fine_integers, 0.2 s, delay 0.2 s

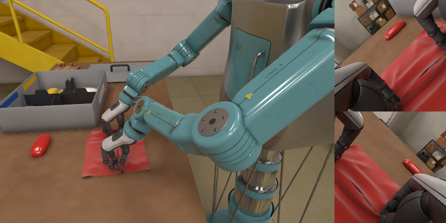R 507 -150 16, 0 5 -100, 98 18 1, 0, tips 14 39 125, 19 48 125, 4 50 125. L 491 1 15, 1 -6 -100, -100 3 -1, 0, tips 14 -37 125, 19 -50 126, 4 -49 124. Base. Camera 420 583 510, -13 -87 -48, -99 15 0
50671,-15001,1599,-19881,-23849,-637,0,1403,3904,12451,1925,4846,12492,401,4960,12462,49135,77,1533,21611,-22331,698,0,1383,-3710,12481,1946,-5031,12554,415,-4911,12447,0,0,0

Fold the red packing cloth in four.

50569,-15129,1711,-19891,-23845,-545,0,1726,5896,11681,1943,3605,11977,436,4458,12229,49133,194,1763,21635,-22339,655,18,1673,-5884,11679,1941,-3550,11940,457,-4487,12222,-3,-17,-3
